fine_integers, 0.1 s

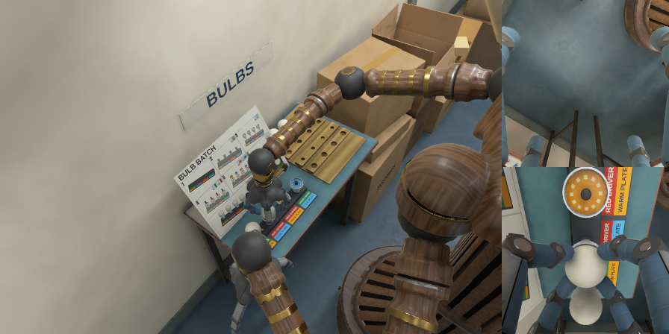R 554 261 100, 0 1 -100, -72 69 0, 47, tips 0 -33 177, 34 0 178, 1 34 177, -33 0 178. L 318 538 260, 0 0 -100, 0 -100 0, 195, tips 0 110 179, 110 0 179, 0 -110 179, -110 0 179. Base. Camera 52 723 1219, 48 -40 -78, -74 -66 -11
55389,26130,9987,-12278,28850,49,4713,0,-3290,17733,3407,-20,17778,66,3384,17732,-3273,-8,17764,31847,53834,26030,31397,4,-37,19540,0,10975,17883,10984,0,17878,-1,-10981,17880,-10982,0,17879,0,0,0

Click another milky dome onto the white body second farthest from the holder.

55379,26138,8992,-12267,28846,41,3250,0,-1180,16630,187,-170,15978,189,379,16134,-197,140,15981,31842,53841,26026,31408,4,-36,19540,0,10975,17883,10984,0,17878,-1,-10981,17880,-10982,0,17880,1,13,2
